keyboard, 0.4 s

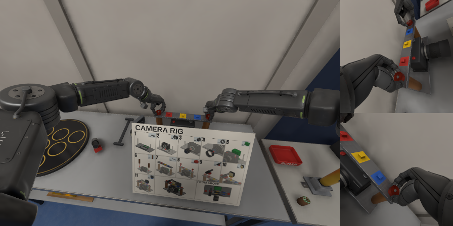R 190 480 471, 0 100 0, -7 0 100, 19, tips 7 23 104, 20 54 105, 4 56 105, -8 35 47, -18 35 43. L -58 479 502, 0 100 1, -84 0 -54, 20, tips 13 -24 104, 19 -57 105, 4 -56 104, -9 -34 48, -18 -34 44. Base. Camera 1429, 0 70 72, 100 0 0

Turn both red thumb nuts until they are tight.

R> f1 s1 x15 thumb 1 -1 0 ring -1 2 0 L> x15 thumb -2 0 0 middle 1 -1 1 ring 0 -1 0 little 0 -1 -1
